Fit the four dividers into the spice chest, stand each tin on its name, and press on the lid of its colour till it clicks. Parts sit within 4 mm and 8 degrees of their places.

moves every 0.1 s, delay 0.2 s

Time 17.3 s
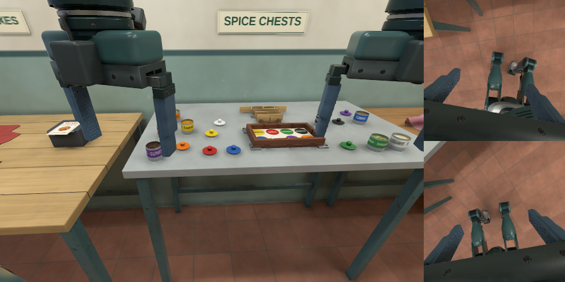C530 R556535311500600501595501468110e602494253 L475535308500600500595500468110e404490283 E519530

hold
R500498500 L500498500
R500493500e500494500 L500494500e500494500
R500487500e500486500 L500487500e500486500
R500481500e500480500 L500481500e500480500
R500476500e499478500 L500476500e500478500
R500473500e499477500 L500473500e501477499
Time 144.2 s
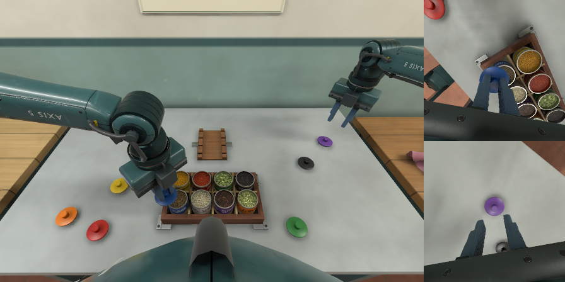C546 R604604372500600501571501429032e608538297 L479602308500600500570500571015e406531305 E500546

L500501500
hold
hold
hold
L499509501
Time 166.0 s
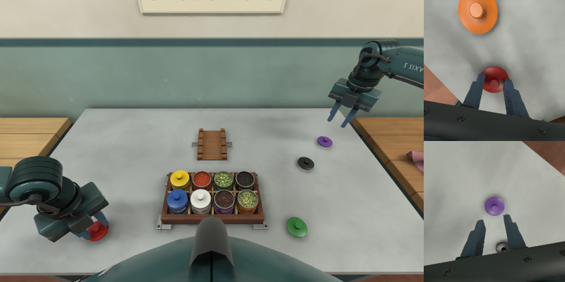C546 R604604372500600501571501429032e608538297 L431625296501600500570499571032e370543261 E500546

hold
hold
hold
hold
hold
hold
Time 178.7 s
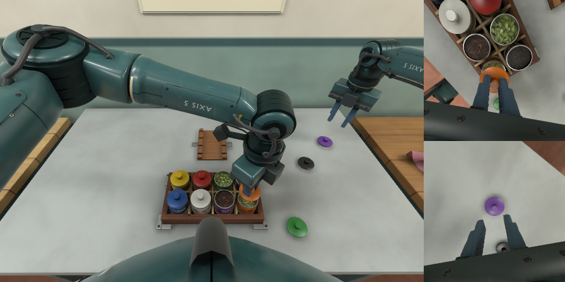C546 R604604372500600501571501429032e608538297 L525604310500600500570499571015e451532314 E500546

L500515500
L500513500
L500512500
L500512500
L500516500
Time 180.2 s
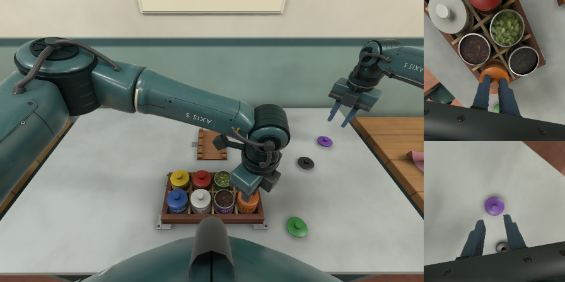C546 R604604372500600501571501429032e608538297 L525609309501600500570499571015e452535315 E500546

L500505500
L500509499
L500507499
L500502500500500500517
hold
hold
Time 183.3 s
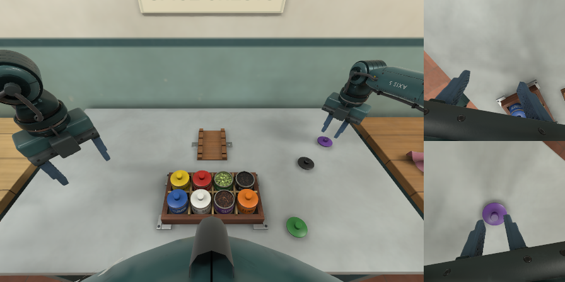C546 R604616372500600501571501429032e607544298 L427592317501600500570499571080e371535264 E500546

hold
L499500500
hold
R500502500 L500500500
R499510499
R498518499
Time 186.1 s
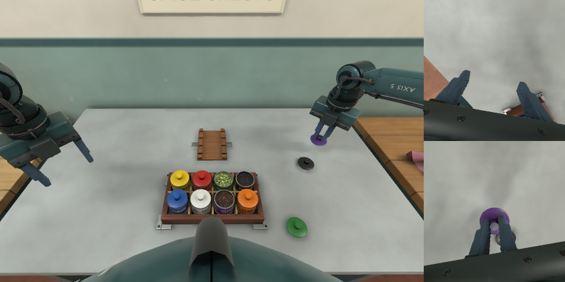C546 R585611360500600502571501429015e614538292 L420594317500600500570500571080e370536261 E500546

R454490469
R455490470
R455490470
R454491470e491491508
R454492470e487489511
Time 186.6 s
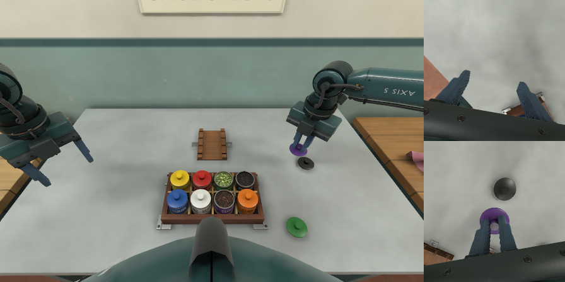C546 R561606344500600501571501429015e614535292 L420594317500600500570500571080e370536261 E500546

R454493470
R455494470
R455493470
R455494470
R454495469
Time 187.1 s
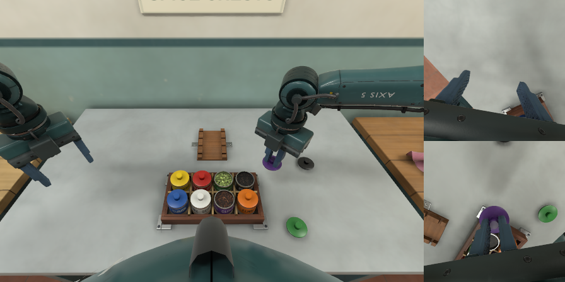C546 R537602328500600501571501429015e605531299 L420594317500600500570500571080e370536261 E500546

R454497469
R456499470e462495518
R462503475
R471506481
R483506489
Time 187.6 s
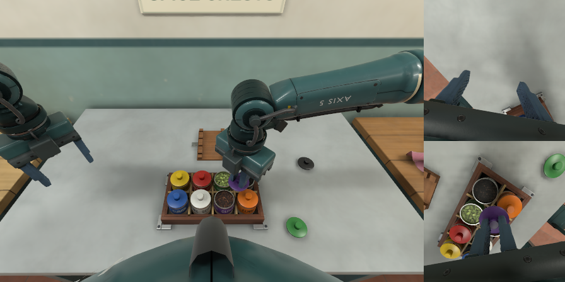C546 R513601313500600501571501429015e587529309 L420594317500600500570500571080e370536261 E500546

hold
R500500500
hold
R500501500
R500510500
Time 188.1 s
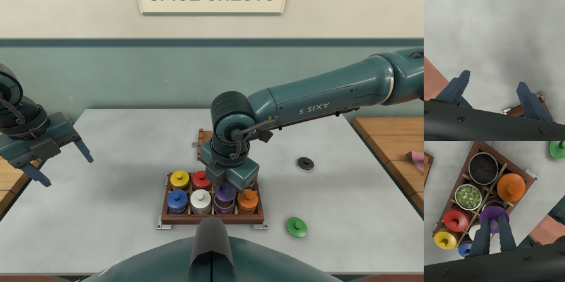C546 R509603310499600501571501429015e582530310 L420594317500600500570500571080e370536261 E500546

R499519500
R499520500
R500515500
R500513499
R500512500
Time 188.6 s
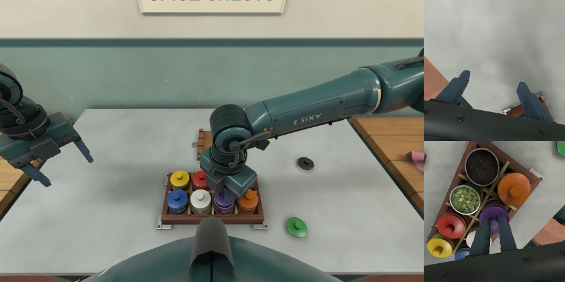C546 R509610310500600501571501429015e581534311 L420594317500600500570500571080e370536261 E500546

R500513500
R500516500
R500516500
R500515500
R500509500
R501502500
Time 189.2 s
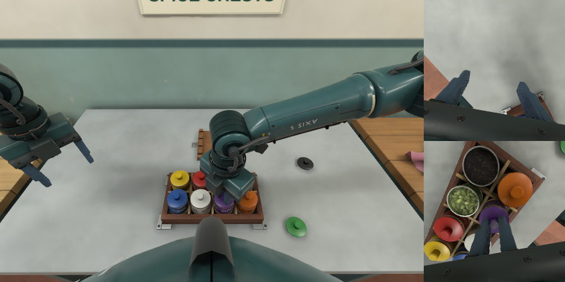C546 R509611310500600502571501429015e581535312 L420594318500600501570499571080e370537261 E500546

R500497500
R500494500
hold
hold
hold
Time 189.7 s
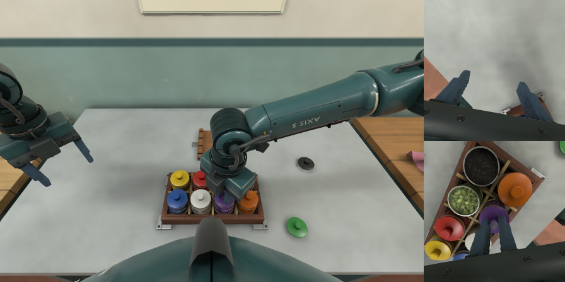C546 R509610310499600501571501429015e581534311 L420594317500600500570500571080e370536261 E500546

R500504500
R500508500
hold
R500503500500500500517
hold
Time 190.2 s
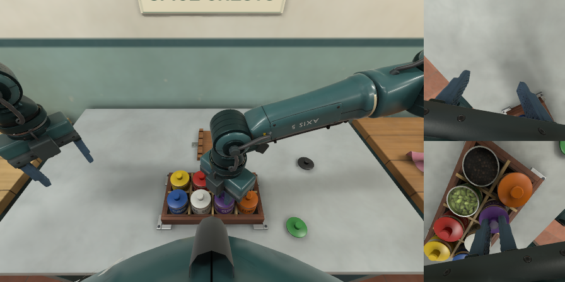C546 R509611310499600501571501429015e581535312 L420594317500600500570499571080e370536261 E500546

hold
hold
R501500500
R502488499e502489498
R505475499 Le500496499
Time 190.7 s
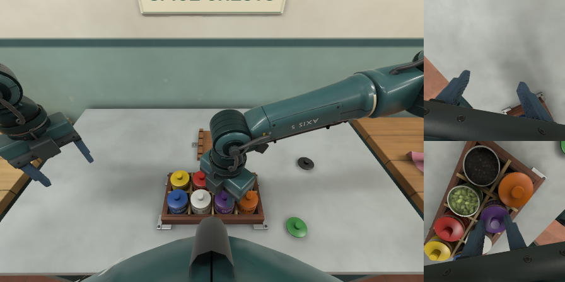C546 R509611310499600501571501429032e581535311 L420594317500600500570500571080e370536261 E500546

R519470495
R535475491
R545490488
R550504487
R550515486
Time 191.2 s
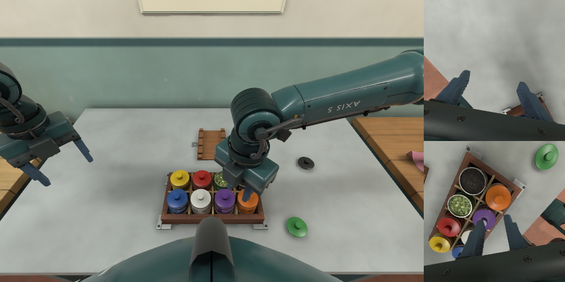C546 R521599306499600501571501429032e595527305 L420594317500600500570499571080e370535261 E500546

R548520487
R547523487e540512465
R545525488
R537525490
R527522492
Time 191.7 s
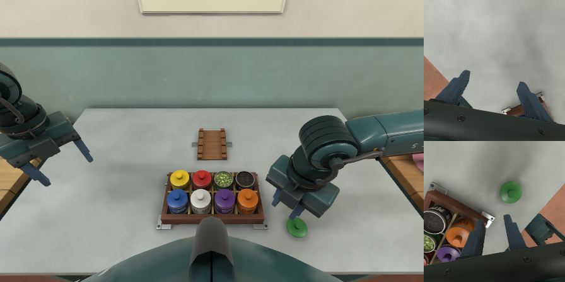C546 R547610300499600501571501429032e619534286 L420594317501600500570499571080e370535261 E500546

R515514496
hold
hold
R500500500
R500501500
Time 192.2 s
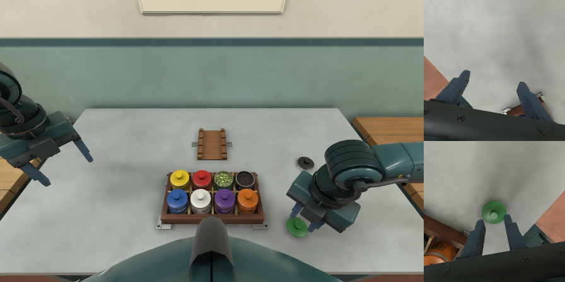C546 R554616298500600501571501429032e624537280 L420594317500600500570500571080e371535261 E500546

R500510500
R500518501
R501519501
R500514501
R500509500
R500504500500501500500
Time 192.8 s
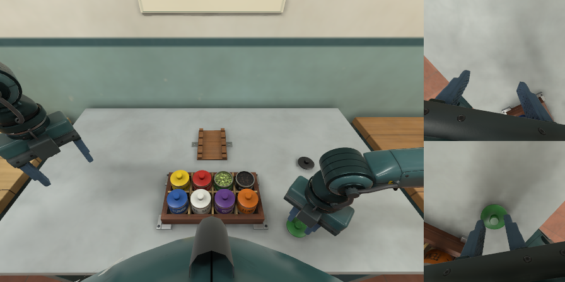C546 R555622298500600501571501429032e623541281 L420594317500600500570500571080e370535261 E500546

hold
hold
R500500500500500500468
hold
hold
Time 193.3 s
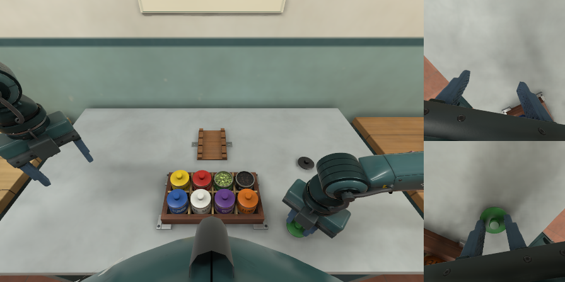C546 R555624298500600501570501429032e623541282 L420594317500600500570500571080e370535261 E500546

hold
hold
hold
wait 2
R498487501
R496473503e501485499
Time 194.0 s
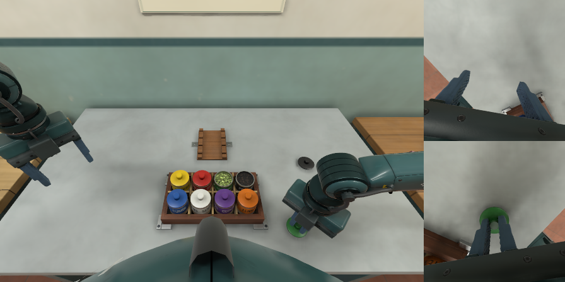C546 R555624298500600501570501429015e623541282 L420594317500600500570500571080e370535261 E500546

R489462507e495479506
R481460511e489478514
R473463516e480480523
R467468520e471481529
R462476523e465484532
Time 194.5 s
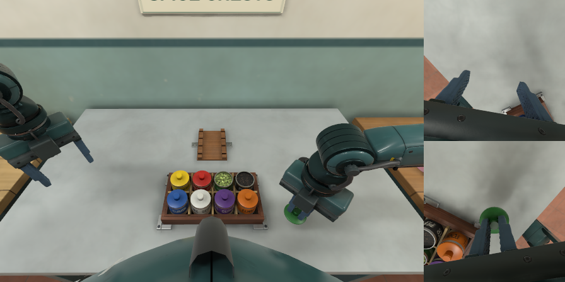C546 R547606303500600501570501429015e618532287 L420594317500600500570500571080e370535261 E500546

R460483524
R457489526
R457494525
R456499526
R457504525
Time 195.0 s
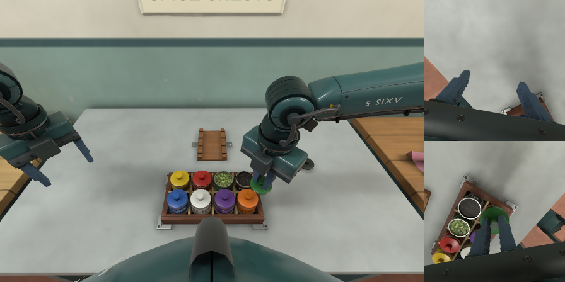C546 R526598315500600500570500429015e598527303 L420594317500600500570500571080e370535261 E500546

R465511521
R475514515e472506511
R487511508
R496504503
hold
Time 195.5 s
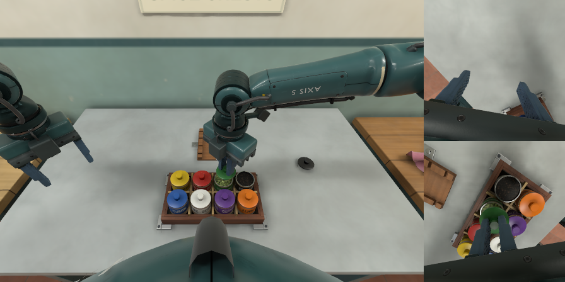C546 R509602324500600500570500429015e581529311 L420594317500600500570500571080e371535261 E500546

hold
hold
R501509500
R501518500
R500520500
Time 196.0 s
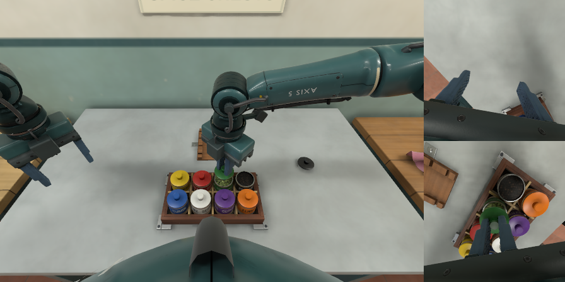C546 R510603325500600501570501429015e582530311 L420594317500600500570499571080e370535261 E500546

R500515500
R500512500
R500512500500499500500
R500513500
R500516500
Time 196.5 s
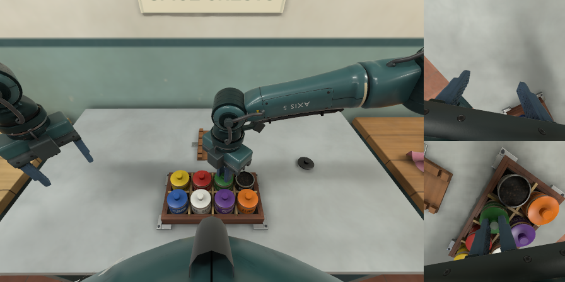C546 R509610325499600501570501429015e581534312 L420594318500600500570499571080e370535261 E500546

R501515500
R501513500
R501507500
R501500500
R500495500
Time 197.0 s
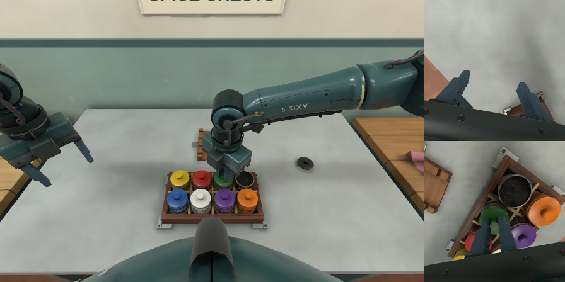C546 R509611325500600501571501429015e581534312 L420594317500600500570499571080e370535261 E500546

R500492500
hold
hold
hold
R500504500
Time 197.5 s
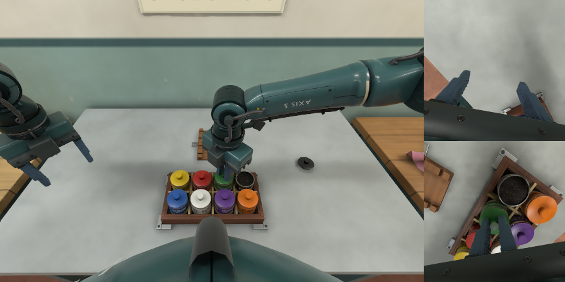C546 R510609325500600501571501429015e581533311 L420594317500600500570500571080e370535261 E500546

R500508500
R500507500
R500502500500500500517
R500501500
hold
hold
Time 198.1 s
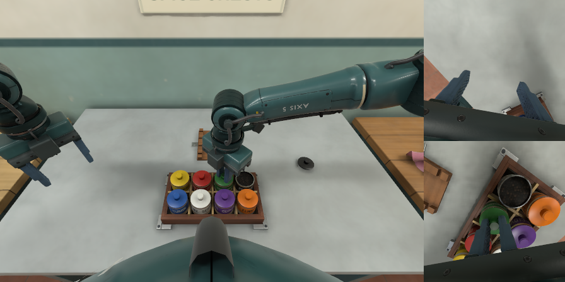C546 R510611325500600501571501429024e581534312 L420594317500600500570499571080e370535261 E500546

R500499500
R503488501
R508476503
R523476508
R538485513
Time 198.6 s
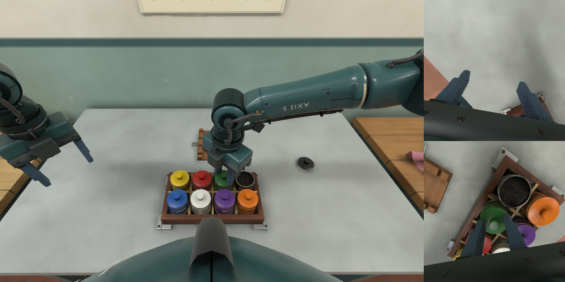C546 R510607325500600501571501429032e583532311 L420594317500600500570500571080e371535261 E500546

R548495516e539495482
R549501517
R549505517
R548508516
R549510517
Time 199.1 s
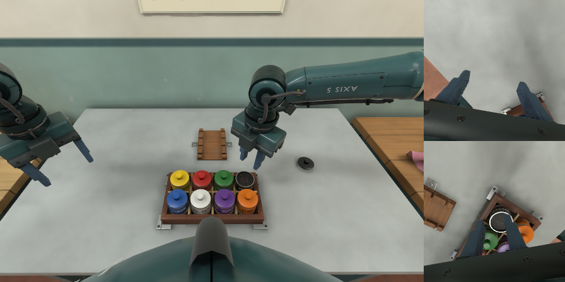C546 R532602332499600501571501429032e601531302 L420594317500600500570499571080e370535261 E500546

R548511517
R548512517
R547513516e518506484
R547514516e515503485
R546516516
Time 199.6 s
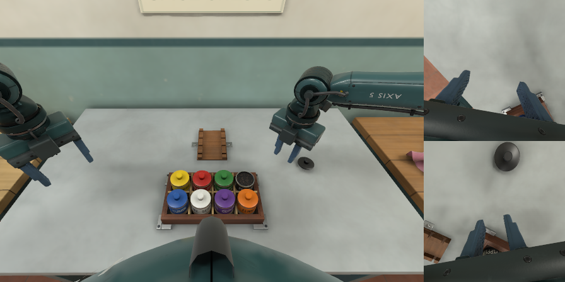C546 R557608341499600501571501429032e614535292 L420594317500600500570499571080e370535261 E500546

R539516514
R530515510
R516509505
R505503502
hold
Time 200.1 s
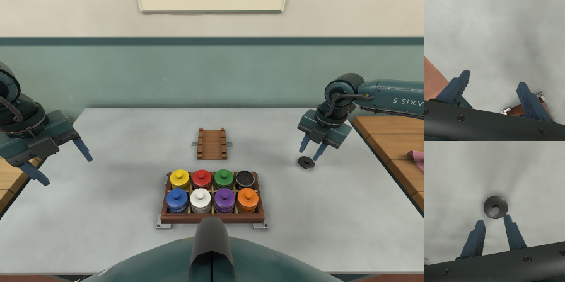C546 R578615348500600501571501429032e618537288 L420593317500600500570499571080e370535261 E500546

R500500500
R500502500
R500510500
R499518500
R499519499
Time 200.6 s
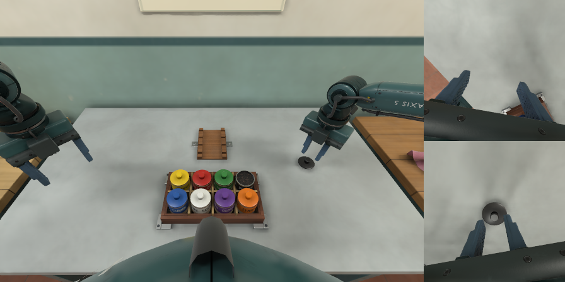C546 R578617348500600501571501429032e617538288 L420593317500600500570500571080e370535261 E500546

R500514500
R500508500
R500505500
hold
hold
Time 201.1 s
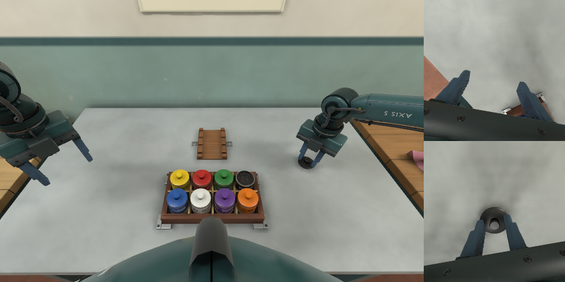C546 R578623348500600501571501429032e617541289 L420593317500600500570500571080e370535261 E500546

R500500500500500501468
hold
hold
hold
hold
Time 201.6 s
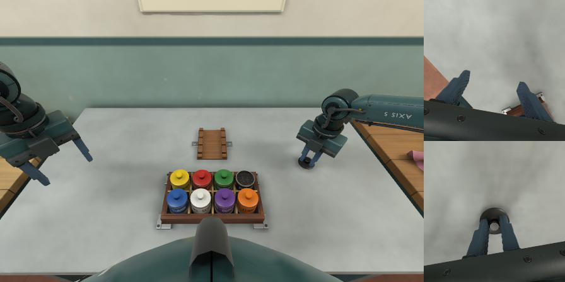C546 R578624348499600501571501429016e617541289 L420593317500600500570500571080e370535261 E500546

hold
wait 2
R496488498
R490477496
R478473491
R466476485
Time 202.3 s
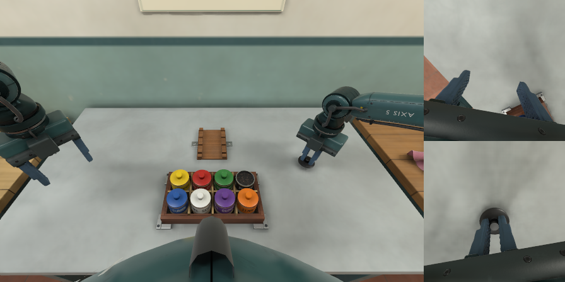C546 R576619347499600501571501429015e617539288 L420593317500600500570500571080e370535261 E500546

R459478482e491487509
R458480481e487487512
R457483481
R456484481
R456484481500500500500
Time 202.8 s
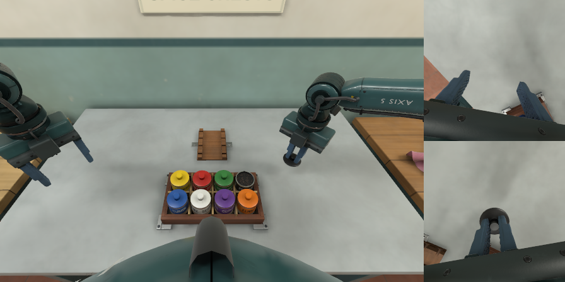C546 R555608338499600501571501429015e613533293 L420593317500600500570500571080e370535261 E500546

R456486481
R456488480
R456490481
R463497484e474494516
R471503487500500500500
